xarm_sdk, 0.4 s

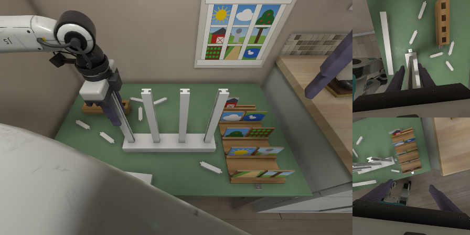R 406 -172 1165, 0 0 -100, 0 -100 0, 128. L 338 326 947, 0 0 -100, 91 41 0, 45. Base. Head 24 53. Camera 138 30 1340, 55 24 -80, 41 -91 0
right.set_servo_cartesian([405.9, -171.9, 1165.2, -180.0, 0.0, -0.1])
right.set_gripper_position(850)
left.set_servo_cartesian([338.3, 326.2, 946.8, -180.0, 0.0, 114.0])
left.set_gripper_position(302)
base.move(0.0, 0.0, 0.0)
head.move(24.0, 53.0)

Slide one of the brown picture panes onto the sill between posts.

right.set_servo_cartesian([405.7, -171.7, 1165.3, -180.0, 0.0, -0.1])
left.set_servo_cartesian([326.3, 363.9, 969.2, -180.1, 0.1, 114.0])
left.set_gripper_position(268)
base.move(-0.2, 0.0, 0.0)
